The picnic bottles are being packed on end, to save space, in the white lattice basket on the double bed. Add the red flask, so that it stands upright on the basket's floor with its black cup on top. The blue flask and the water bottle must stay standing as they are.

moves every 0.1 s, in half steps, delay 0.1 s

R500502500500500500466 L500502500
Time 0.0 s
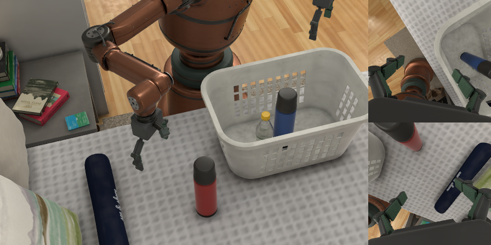C548 R455842522500600500450500413138e411789600 L608820649500600500450500413138e636767734

R506492499
R517476494
R541452488
R565430479
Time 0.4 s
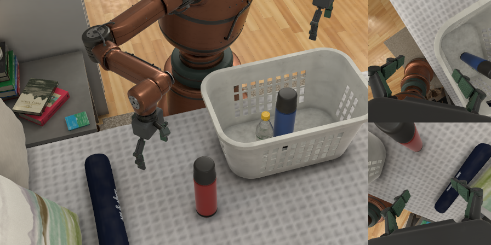C548 R456840522500600500450500413118e411789599 L608820649500600500450500413138e636767734

R590420471
R607424465
R620446459
R630470457e594416440
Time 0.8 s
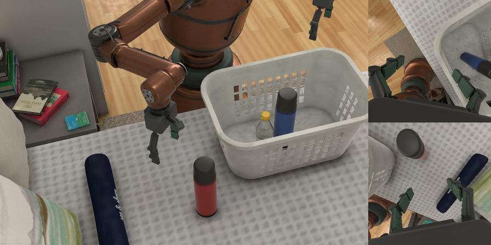C548 R471828517500600500450500413104e422780590 L608820649500600500450500413138e636767734

R632492456e599410447
R628508458e603404456
R609516464
R584520471
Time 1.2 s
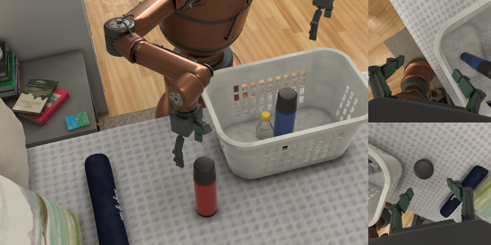C548 R488827511499600501450501413104e434769584 L608820649500600500450500413138e635767734

R553516481
R528512490
hold
hold
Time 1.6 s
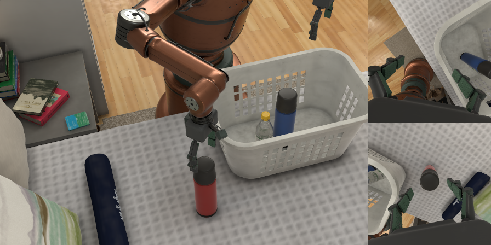C548 R497829508500600500450500413104e445760581 L608820649500600500450500413138e635767734

hold
R500502500
hold
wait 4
R499520503
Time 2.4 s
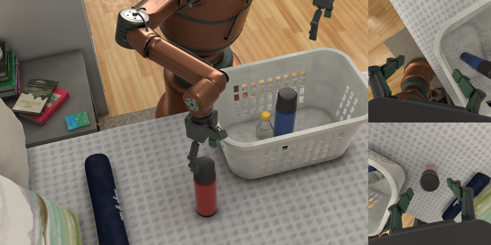C548 R497829508500600500450500413104e445760581 L608820649500600500450500413138e636767734

R499540503
R499574503
R499600503
R499612503
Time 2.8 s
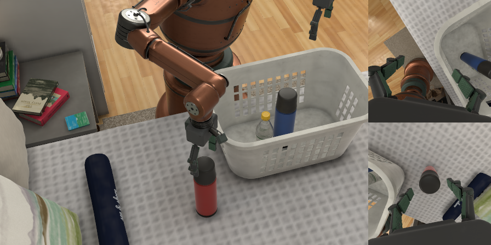C548 R497836508500600500450500413104e445760581 L608820649500600500450500413138e636767734

R498612501
R498598501
R499582498
R499562498
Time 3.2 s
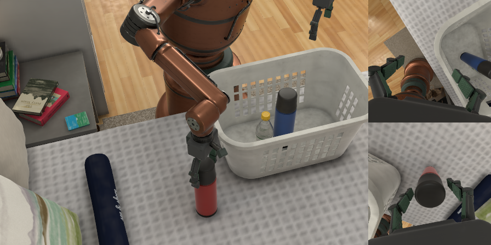C548 R497852509500600501450500413104e452756580 L608820649500600500450500413138e636767734

R499546498
hold
R502514499
hold
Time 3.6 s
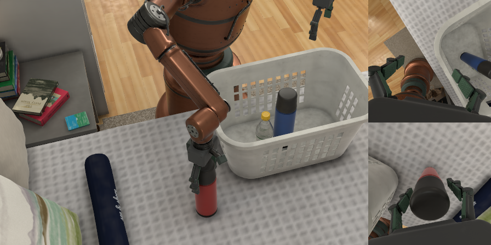C548 R497859509500600500450500413104e458753579 L608820649500600500450500413138e636767734

hold
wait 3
R500502500500500500460
R500502500500500500460
R500502500500500500460
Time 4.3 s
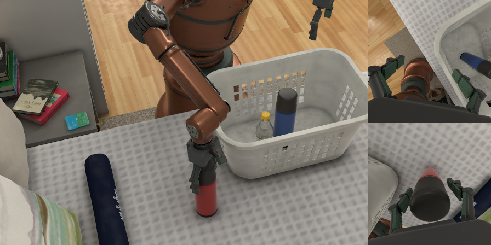C548 R497859509500600500450500413104e459753579 L608820649500600500450500413138e636767734

R500502500500500500460
R500502500500500500460
R500502500500500500460
R502502499500500500460
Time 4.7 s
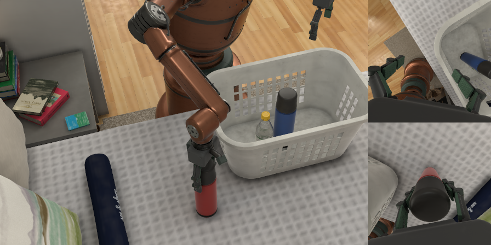C548 R497859508500600500450500413072e459753579 L608820649500600500450500413138e636767734

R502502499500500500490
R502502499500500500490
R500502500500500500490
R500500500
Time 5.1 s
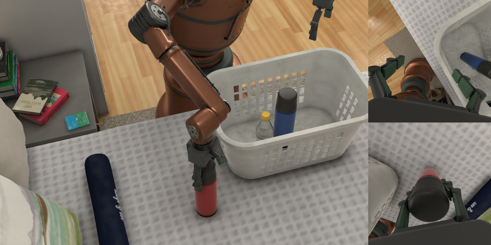C548 R497859508500600500450500413072e459753579 L608820649500600500450500413138e636767734

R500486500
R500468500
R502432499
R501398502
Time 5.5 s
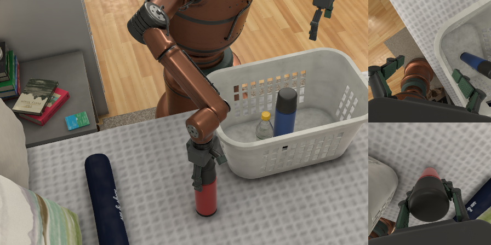C548 R497858508500600500450500413071e457753579 L608820649500600500450500413138e636767734

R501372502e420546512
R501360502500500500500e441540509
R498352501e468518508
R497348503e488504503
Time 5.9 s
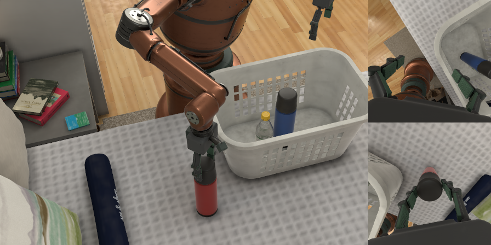C548 R497841508501600500450500413073e446760580 L608820649500600500450500413138e635767734

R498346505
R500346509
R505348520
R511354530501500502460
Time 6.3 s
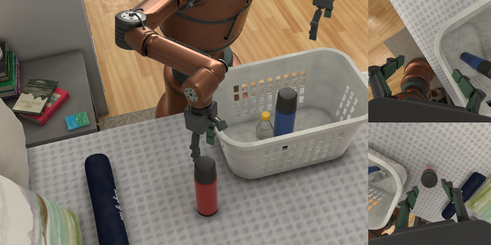C548 R497815509501600499450500413067e444760581 L608820649500600500450500413138e635767734

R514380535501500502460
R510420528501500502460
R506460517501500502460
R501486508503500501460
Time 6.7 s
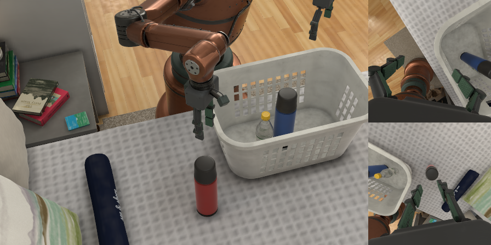C548 R499797513500600499450499413039e445758581 L608820649500600500450500413138e635767734

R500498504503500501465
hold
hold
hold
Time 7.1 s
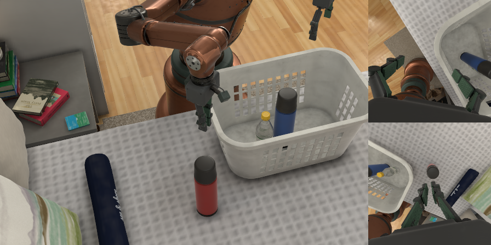C548 R499796514500600500450500413004e446757581 L608820649500600500450500413138e635767734

R499514498500500500540
R498528495500500500540
R496554491500500500540
R495578489500500500540
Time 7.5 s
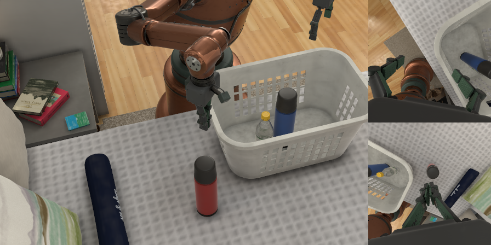C548 R499798513500600500450500413010e446758581 L608820649500600500450500413138e635767734

R493604485500500500540
R492622486500500500540
R492624486499500498540
R495614489499500498540
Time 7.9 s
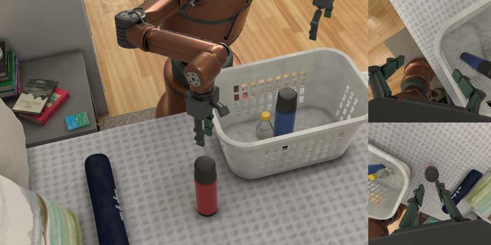C548 R498813511499600501450500413045e444761581 L608820649500600500450500413138e635767734

R497592493499500498540
R498570495497500499540
R499542498497500499536
hold
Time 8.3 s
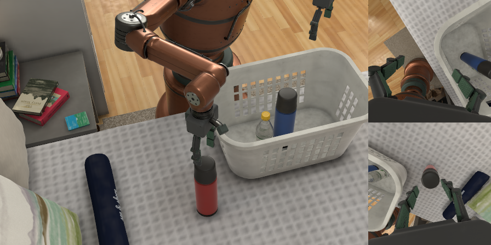C548 R498826510500600501450500413077e443762581 L608820649500600500450500413138e635767734

R500510500
R500504500
hold
hold
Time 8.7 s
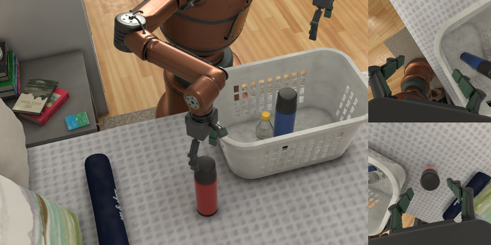C548 R497829510500600500450500413104e442763581 L608820649500600500450500413138e635767734

R500518500
R502538499
R502574499e517478499
R504600498e529470496
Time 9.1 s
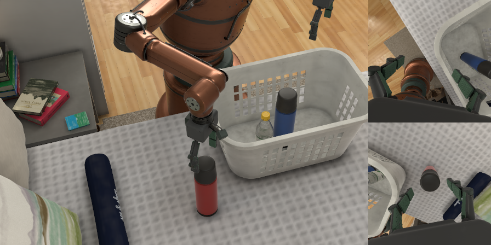C548 R498833509500600500450500413104e443762581 L608820649500600500450500413138e635767734

R502614499
R502612499
R499600498
R499584498
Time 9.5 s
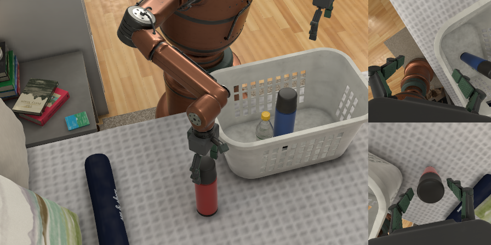C548 R498850509500600500450500413104e451756580 L608820649500600500450500413138e635767734

R499564498
R499546498
R499528498
hold
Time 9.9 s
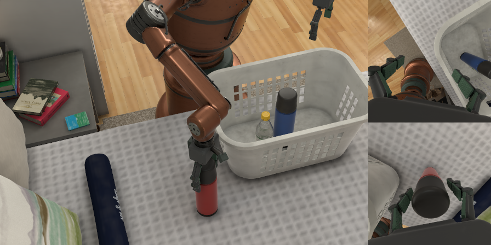C548 R498858509500600500450500413104e457753579 L608820649500600500450500413138e635767734

hold
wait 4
R502502499
hold
hold
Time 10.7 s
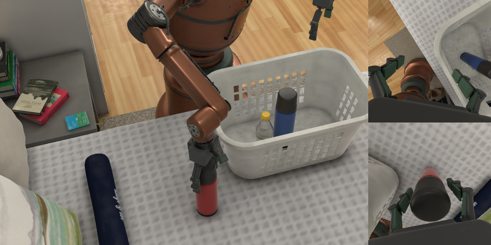C548 R498859509500600500450500413104e458753579 L608820649500600500450500413138e636767734

R502500499
hold
hold
R500502500500500500460
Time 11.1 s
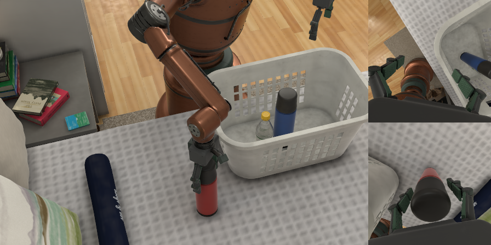C548 R498859509500600500450500413104e459753579 L608820649500600500450500413138e636767734

R500502500500500500460
R500502500500500500460
R500502500500500500460
R500502500500500500460
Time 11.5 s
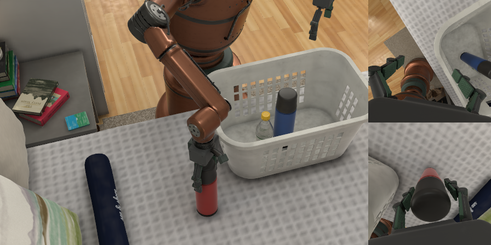C548 R498859509500600500450500413082e459753579 L608820649500600500450500413138e636767734

R500502500500500500460
R502502499500500500460
R503502501500500500490
R503502501500500500490
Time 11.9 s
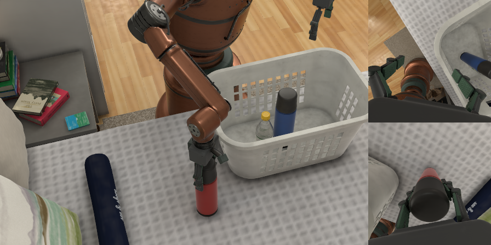C548 R498859509500600500450500413071e459753579 L608820649500600500450500413138e635767734

R501502502500500500490
R500494500
R500480500
R500450500
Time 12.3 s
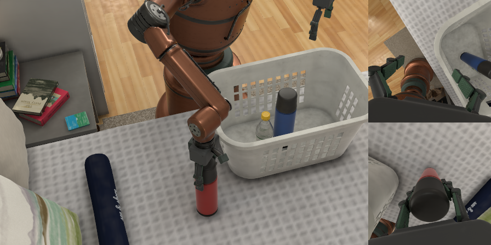C548 R498859509500600500450500413071e458753579 L608820649500600500450500413138e636767734

R502414499
R502382499
R502364499
R500354500
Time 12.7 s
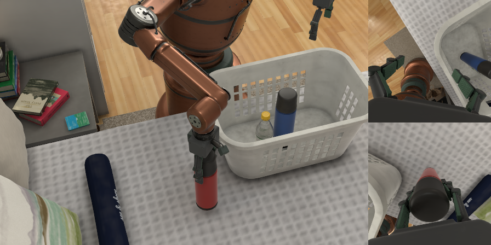C548 R498846509500600500450499413071e450756580 L608820649500600500450500413138e635767734

R498348501
R499344503
R501342506
R504344514
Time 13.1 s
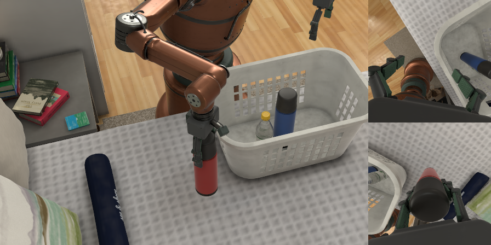C548 R498821509500600500450500414071e444762580 L608820649500600500450500413138e635767734

R509346525
R512360532
R515384537
R512418532
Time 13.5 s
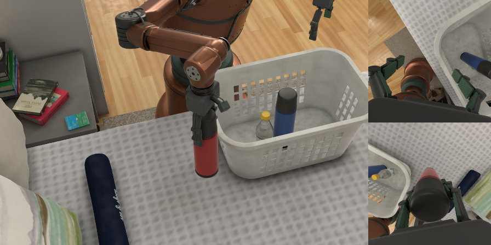C548 R500799513500600500450500414071e446759580 L608820649500600500450500413138e635767734

R510452522
hold
R502492505
hold
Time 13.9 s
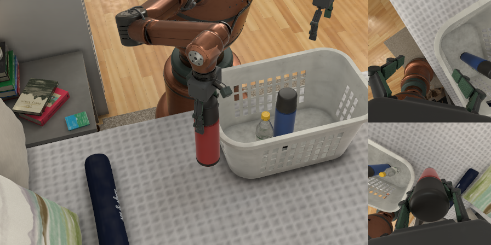C548 R501794515500600500450500413071e446758581 L608820649500600500450500413138e635767734

hold
hold
hold
R500498504
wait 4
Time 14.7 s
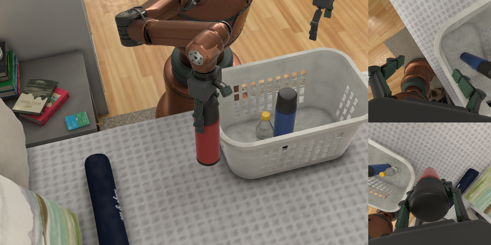C548 R501794515500600500450500413071e446758581 L608820649500600500450500413138e635767734

R504484518497500499500
R509468535493500499500
R519452562488500499500e478528501
R526442583486500498500e471518509
R534444601488500497500e470496516
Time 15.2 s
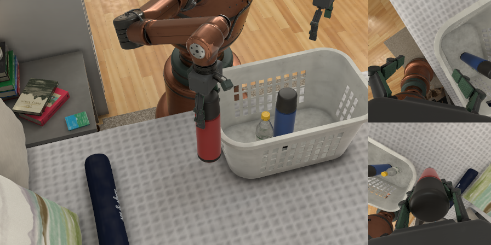C548 R502789521500600496450496414071e443762581 L608820649500600500450500413138e636767734

R538448614490500498500e473480519
R545458624e479470521
R551470633e489474514
R556482639502498499500e497480508
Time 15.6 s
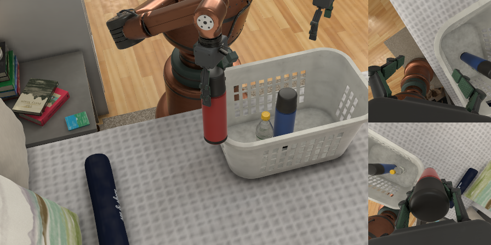C548 R508782537502599490450492414071e438760583 L608820649500600500450500413138e635767734

R560494642e502486504
R560508642506498499500e507484501
R561522639511500500500
R561544631514500502500
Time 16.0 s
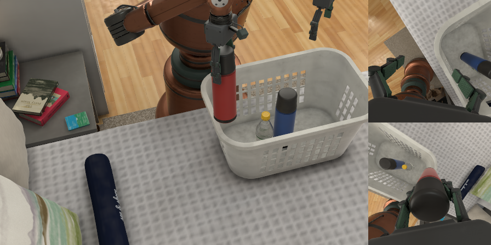C548 R516781555502599490450492414071e438759584 L608820649500600500450500413138e635767734

R558568619517500503500
R550594602515500504500
R542614584512500503500
R531630563
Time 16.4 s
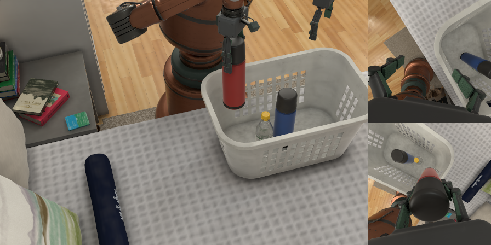C548 R525791575501600497450498413071e441757583 L608820649500600500450500413138e635767734

R521642546
R510648528504500500500
R506652517
R501652508
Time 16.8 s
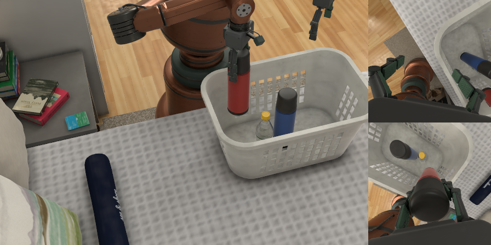C548 R529812582500600499450499413071e440759583 L608820649500600500450500413138e635767734

R498650505
R497644503
R497636503
R499622503
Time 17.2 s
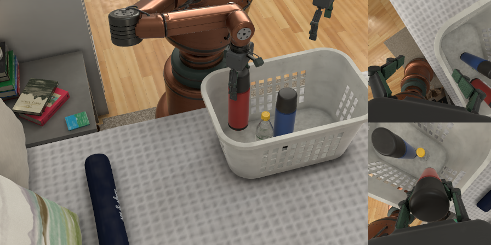C548 R529834582500600500450500413071e440760583 L608820649500600500450500413138e635767734

R499608503
R498592501
R498578501
R498562501
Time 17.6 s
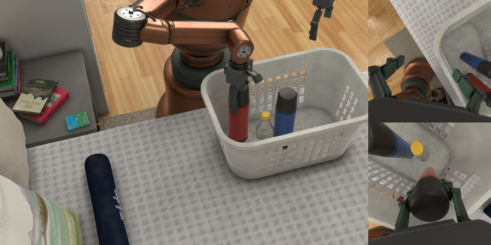C548 R529848582500600500450500413071e443759582 L608820649500600500450500413138e635767734

R498546501
R498530501
hold
hold
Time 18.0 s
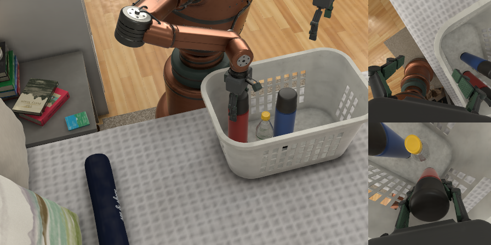C548 R529857582500600500450500413071e446758581 L608820649500600500450500413138e635767734

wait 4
R500502500
hold
hold
R500504500500500500525
hold
hold
hold
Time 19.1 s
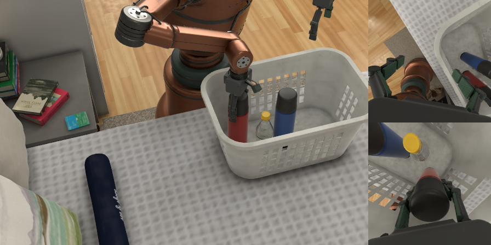C548 R529858582500600500450500413071e446758581 L608820649500600500450500413138e635767734

hold
hold
hold
hold
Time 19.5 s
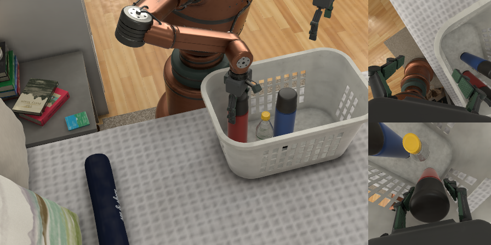C548 R529858582500600500450500413092e446758581 L608820649500600500450500413138e635767734

R500498500
R500484500
R500462500e476516504
R501428502e468520508
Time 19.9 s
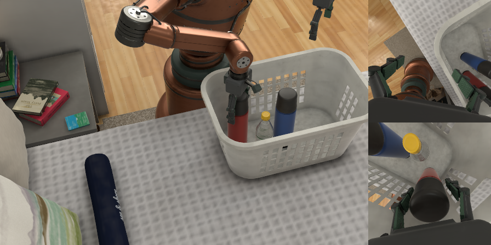C548 R529857582500600500450500413096e446758581 L608820649500600500450500413138e635767734

R501400502
R501380502
R498370501
R497364497
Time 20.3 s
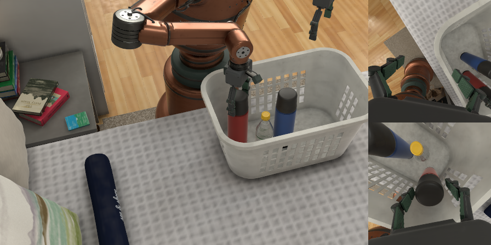C548 R529845582501600500450500413096e440761582 L608820649500600500450500413138e635767734

R495364489
R492370473
R487380456
R483404448
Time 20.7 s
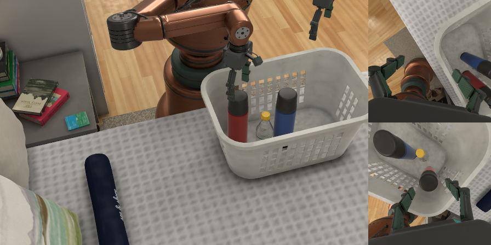C548 R528824581501600500450500413096e438763583 L608820649500600500450500413138e635767734

R484430450
R489458466
hold
hold
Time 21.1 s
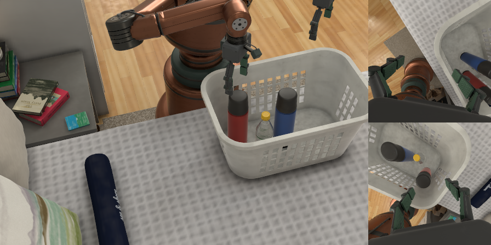C548 R526811573501600501450501413096e438763583 L608820649500600500450500413138e635767734

hold
hold
R500502500
hold
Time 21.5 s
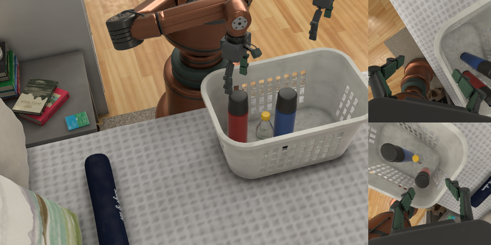C548 R526810572500600500450500413096e438763583 L608820649500600500450500413138e635767734

hold
hold
hold
hold
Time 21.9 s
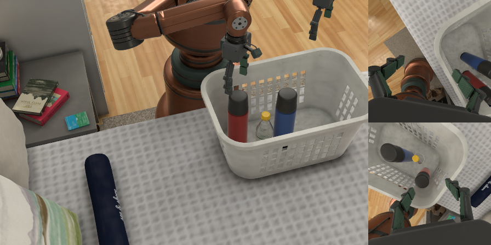C548 R526810572500600500450500413096e438763583 L608820649500600500450500413138e635767734

hold
hold
hold
hold
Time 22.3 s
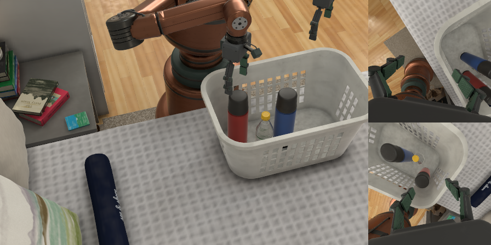C548 R526810572500600500450500413096e438763583 L608820649500600500450500413138e635767734

done
